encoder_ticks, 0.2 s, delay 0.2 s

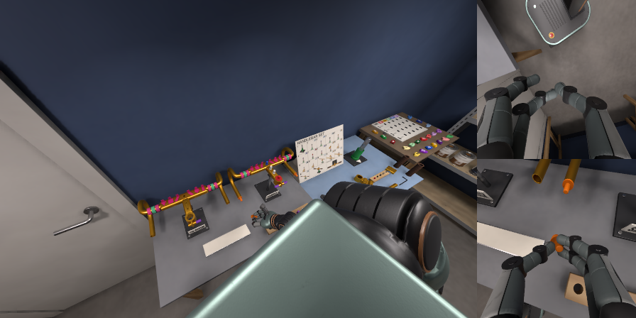R joints -39 24 104 25 -25 86, 325 -326 890, 62 10 -77, 12 -99 -3, 1, tips 0 -10 143, 12 8 145, -12 8 146. L joints -42 14 128 12 -87 -27, 192 268 943, -2 -2 -100, -81 58 0, 8, tips 0 6 144, 12 -33 146, -12 -5 145. Torso joints 932. Base. Head -38 47. Camera 113 -49 1693, 54 -42 -73, -61 -79 0
1603,2322,3232,2332,1766,3032,1,0,-10,143,12,8,145,-12,8,146,1575,2206,3510,2181,1060,1740,8,0,6,144,12,-33,146,-12,-5,145,932,0,0,2048,1619,2584

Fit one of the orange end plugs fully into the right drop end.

1653,2181,3106,2285,2033,3243,0,0,-7,142,12,5,144,-12,7,146,1575,2205,3509,2180,1060,1739,7,0,5,144,12,-33,146,-12,-4,145,932,0,0,2048,1619,2584
